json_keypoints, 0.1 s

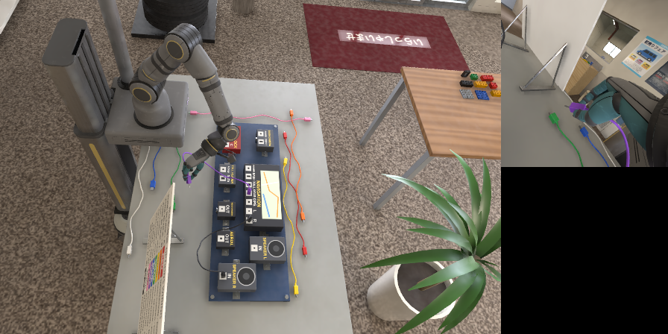R 214 -272 139, -27 -33 -91, -80 -45 40, 2, tips 14 30 104, 14 51 105, 6 38 53. Base. Camera 310 -849 1184, 10 51 -85, 99 -1 11
{"arm": {"points": [246.5, -232.6, 248.2, 223.1, -266.9, 135.0, 205.2, -276.9, 144.0], "thumb": [13.7, 29.6, 103.9], "index": [13.8, 50.9, 105.0], "middle": [5.6, 38.1, 52.7]}, "base": [0.0, 0.0, 0.000]}

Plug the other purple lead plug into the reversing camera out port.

{"arm": {"points": [296.6, -270.0, 251.8, 259.3, -279.7, 137.7, 245.9, -292.7, 144.9], "thumb": [14.7, 42.1, 100.0], "index": [15.0, 38.3, 100.4], "middle": [5.6, 37.9, 53.1]}, "base": [0.3, 0.1, -0.001]}
